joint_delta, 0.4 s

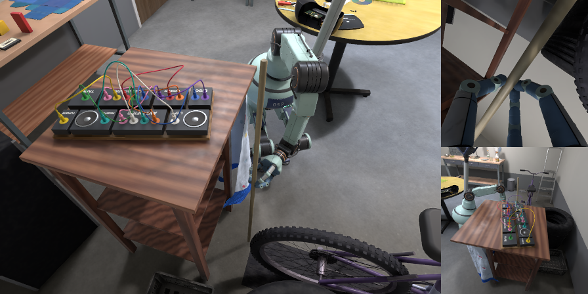R joints 9 58 113 -139 93 96, 516 -260 588, 65 -76 0, 76 65 1, 9, tips 0 -23 146, 3 5 145, -7 5 143. Torso joints 15. Base. Camera 1029 -449 1478, -63 7 -77, 17 98 -5

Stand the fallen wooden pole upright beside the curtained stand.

R514512498486506507491t500520491i483484485m516490489
